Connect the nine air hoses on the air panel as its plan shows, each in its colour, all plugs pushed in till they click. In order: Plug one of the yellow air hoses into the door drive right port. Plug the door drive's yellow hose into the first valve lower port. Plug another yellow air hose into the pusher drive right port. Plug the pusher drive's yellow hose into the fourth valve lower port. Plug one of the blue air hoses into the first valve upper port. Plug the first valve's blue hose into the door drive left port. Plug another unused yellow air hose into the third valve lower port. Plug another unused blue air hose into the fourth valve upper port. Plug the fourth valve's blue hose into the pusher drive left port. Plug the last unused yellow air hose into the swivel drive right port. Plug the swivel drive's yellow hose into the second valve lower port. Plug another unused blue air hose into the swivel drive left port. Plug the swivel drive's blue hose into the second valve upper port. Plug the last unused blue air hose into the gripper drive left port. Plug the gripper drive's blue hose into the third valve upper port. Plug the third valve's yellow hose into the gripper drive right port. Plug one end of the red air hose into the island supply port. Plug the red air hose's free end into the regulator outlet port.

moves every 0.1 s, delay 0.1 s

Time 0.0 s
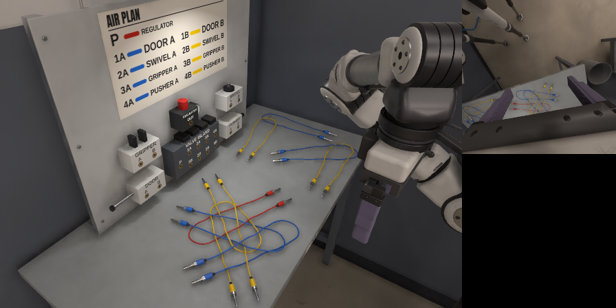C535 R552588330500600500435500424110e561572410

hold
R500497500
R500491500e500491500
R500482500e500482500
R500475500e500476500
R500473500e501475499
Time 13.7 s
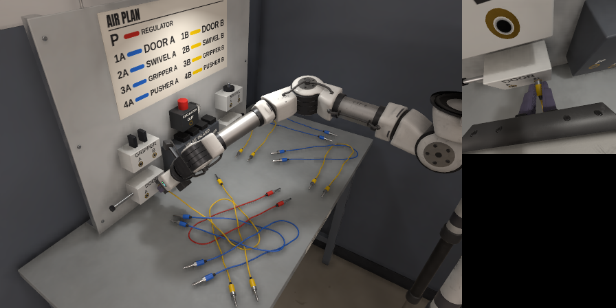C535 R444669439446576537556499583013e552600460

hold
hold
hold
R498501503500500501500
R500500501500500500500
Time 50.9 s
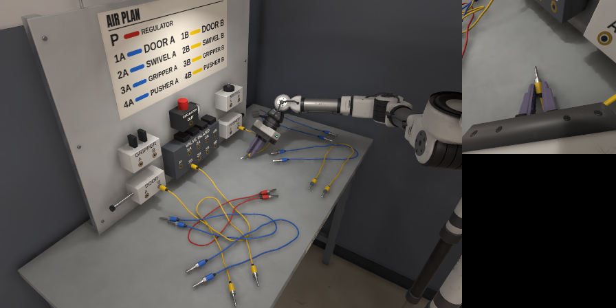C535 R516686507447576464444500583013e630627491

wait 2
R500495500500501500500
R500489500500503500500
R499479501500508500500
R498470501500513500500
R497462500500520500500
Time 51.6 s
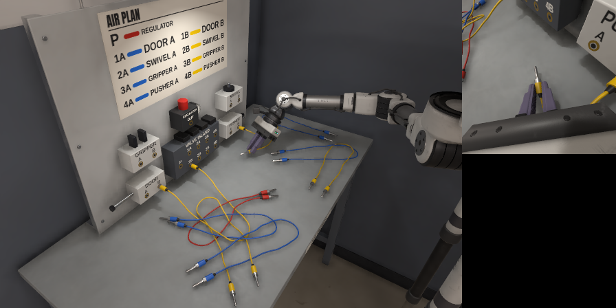C535 R516678507443576470453500588013e633621492

R495460499500526500500
R491466495500529500500
R487475490500530500500
R485487485499528500500
R484497482499525501500e483467500
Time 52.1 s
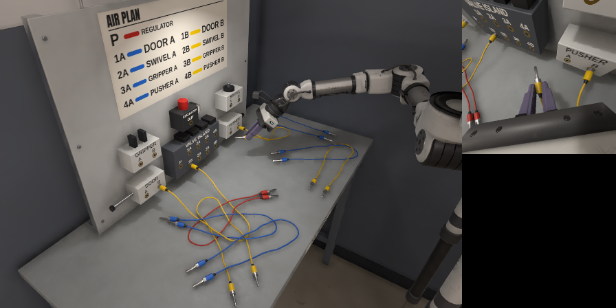C535 R511663504435576500500499600013e636597493

R483504481499524501500e481497502
R480510481500526500500e475520504
R477515481500528500500e465530505
R476516484500526501500e461529503
R478514490501521501500
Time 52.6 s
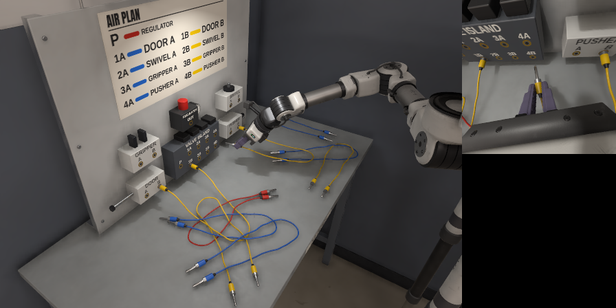C535 R500668494441576528543500590013e622603494

R484513496501513500500
R489507501500506500500
R495504502
hold
hold
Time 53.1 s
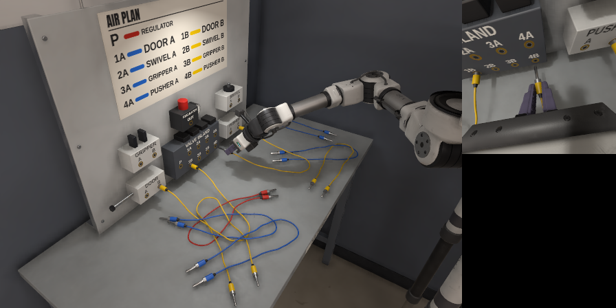C535 R495672493444576535553500585013e614608494

hold
hold
R496500504500502500500
R491500507500503500500
R489501507
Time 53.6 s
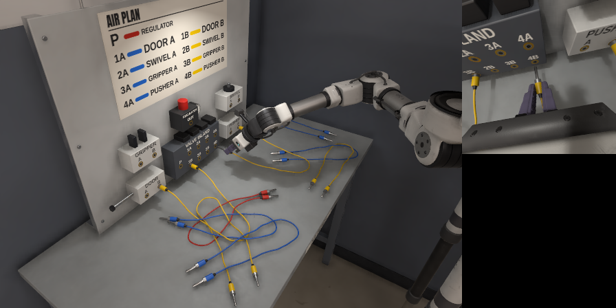C535 R493672495445576536555500583013e612608494

R490500507
R490500508
R488500509
R487500509
R486500510
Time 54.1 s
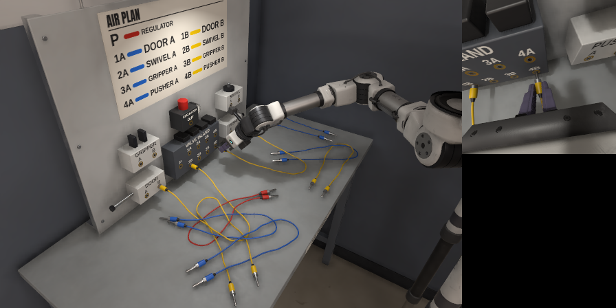C535 R488672498446576536555500583013e608609493

R487500509
R487501509
R490501507
hold
hold
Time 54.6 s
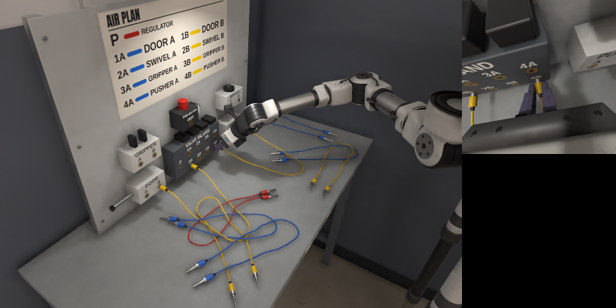C535 R486672499447577536556500583013e605609492

hold
R498501502501500501500
R502500500500500500500
hold
R502500499
hold
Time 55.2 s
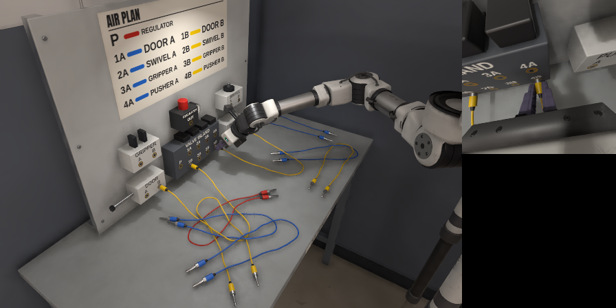C535 R486672499446577535555500583013e605609493

hold
R500500500
hold
hold
hold
R501500500500500500515
R501500500500500500509
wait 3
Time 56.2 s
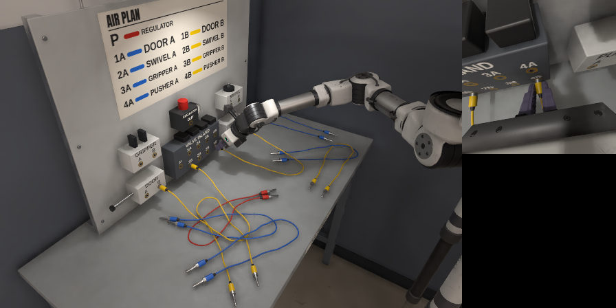C535 R486672499447577535555500583020e605609492

hold
R501498499
R504494497
R507489492
R506483482500499500500
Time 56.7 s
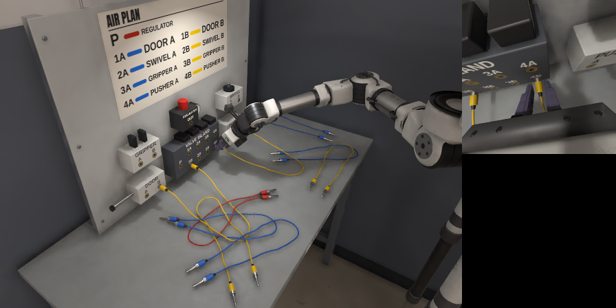C535 R487670499447577536556500583022e607607493

R501481471500498500503
R495485460500497500500
R490492452500496500500
R487496448500496500500e474498494
R486498447500496500500e472498493
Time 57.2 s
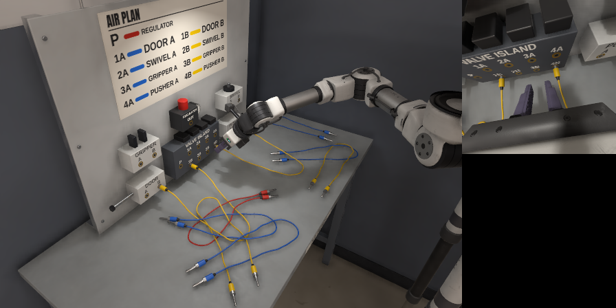C535 R485663477445577533551500586025e601604492

R486498447500496500500e469499491
R486499447500496500500e468501490
R486499447500496500500e466501487
R486499446500496500500
R486499446500496500500
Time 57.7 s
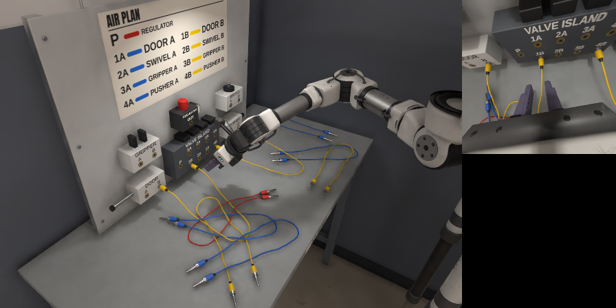C535 R479663452443577529545500589025e585605486

R486501447500496500500
R487503447500496500500
R487505448500496500500
R488508451500497500500
R489510459500497500500e473503479
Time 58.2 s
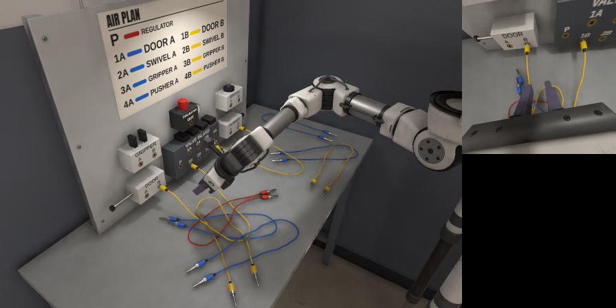C535 R472664425441577525539500592025e567608475

R492509471e481502484
R496506484500498500500e491503492
R499503493
hold
hold
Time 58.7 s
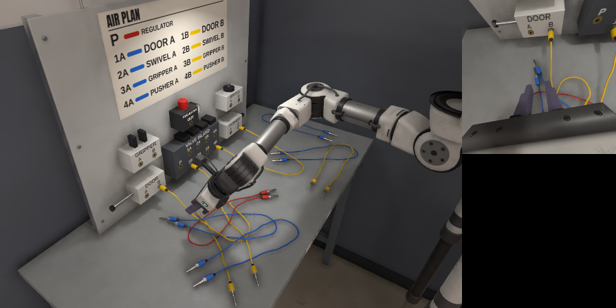C535 R469667414440576524536500593025e561609470

hold
R496506501500500500496
R492514501500499500500
R488524501500497500500
R485530502500497500500
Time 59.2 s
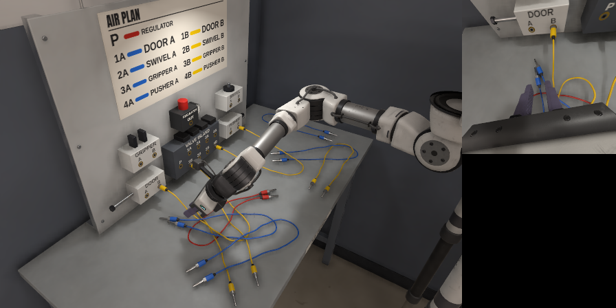C535 R466672414440577523535500594025e560612469

R484530503500497500500
R486527503
R489519502
R493513502
hold
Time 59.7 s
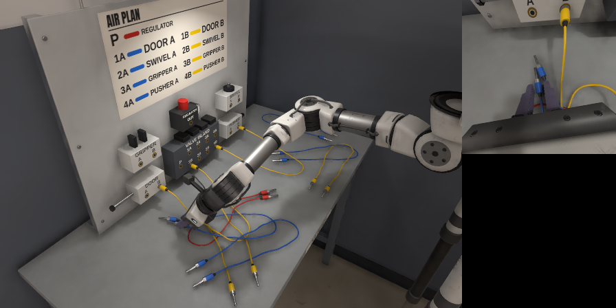C535 R460684415439577521532499595021e558618466

R499502500
hold
R499500500500500500479
hold
hold
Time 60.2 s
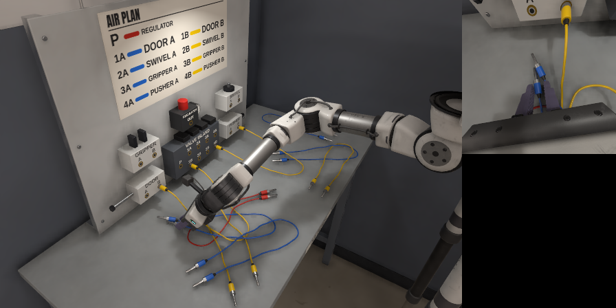C535 R460685416439577521532499595020e558619465

hold
hold
hold
hold
hold
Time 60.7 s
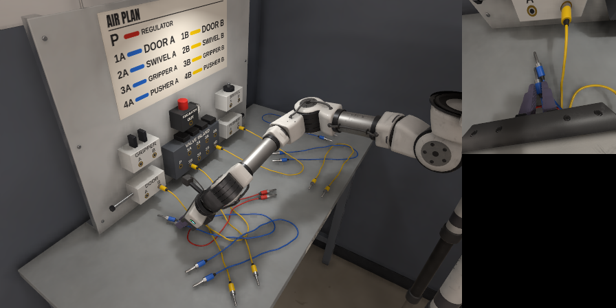C535 R460685416439577521532499595013e558619465

hold
hold
hold
hold
R501494500
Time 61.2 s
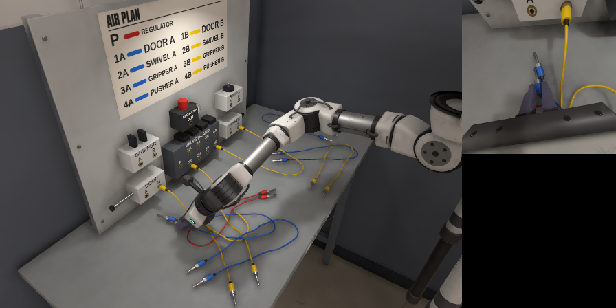C535 R460685416439577521532499595013e558619465

R502486501
R503471503500502500500
R504460506500505500500e502475506
R507455512500506500500
R511459521500507500500
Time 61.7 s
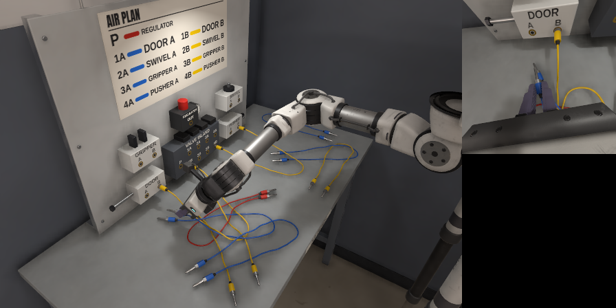C535 R462670418440576524537500593013e560610468

R516469533500508500500
R519481543500508500500
R520489550500507500500
R520492553500507500500
R520493553500508500500
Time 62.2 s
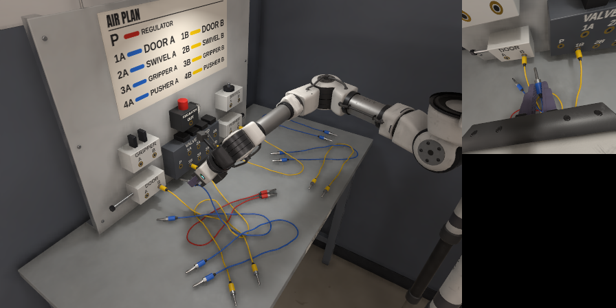C535 R471659440444576531549500587013e573604480

R518494552501508500500e531494518
R512497548501506500500e525494513
R505500541501505500500e518498509
R498503527500503500500e510501505
R494502516
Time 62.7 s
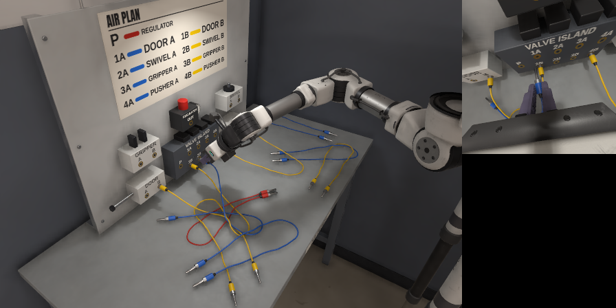C535 R475658463447576538558500582013e585603486

R496503506
hold
R500500500
hold
hold
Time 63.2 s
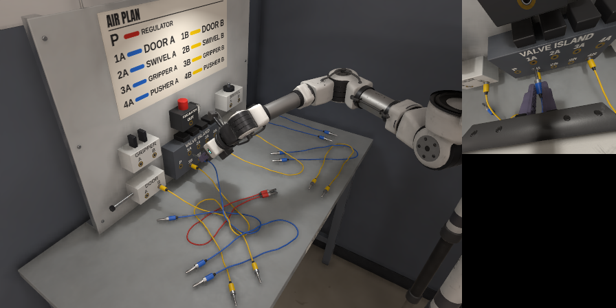C535 R475659464447576538558500582013e585603486

R496500502
R493500504500500501500
R491500505
R491500506
R489499507
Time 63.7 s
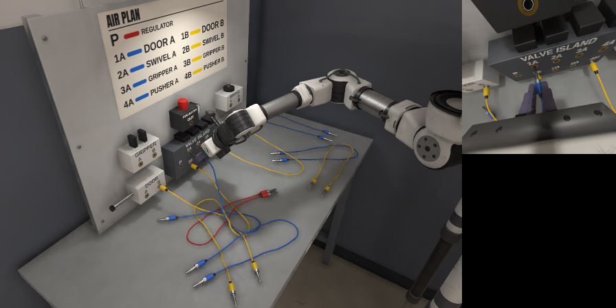C535 R471659466446576538558500582013e583604485

R488499509
R487500509
R487500510
R488500509
R488501509
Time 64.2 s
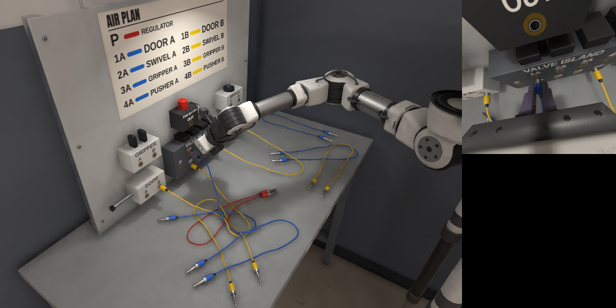C535 R466658469447577537557500582013e580604483

R492501507
hold
hold
hold
R499500502501500501500
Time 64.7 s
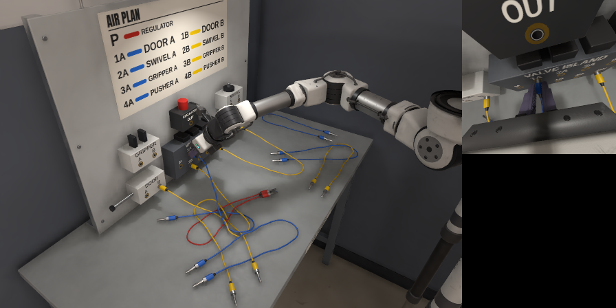C535 R465658469447577537557500582013e580604483

R502500500500500500500
hold
R502500500
hold
hold
hold
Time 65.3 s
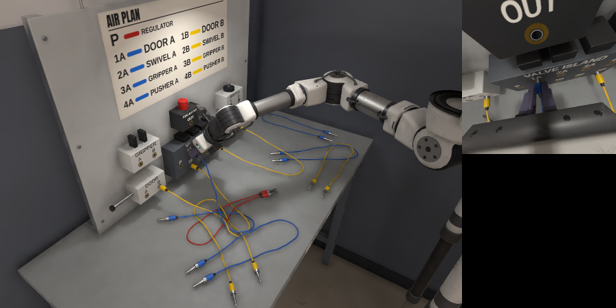C535 R466658469447576536557500582013e580604484

hold
hold
hold
R500500500500500500500
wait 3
R500500500500500500514
R500500500500500500509
hold
hold
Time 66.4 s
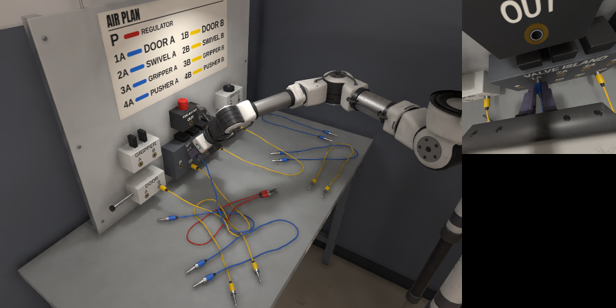C535 R466658469447577536557501582013e580604484

hold
hold
hold
R503497498
R506493496
R507487491501498500503
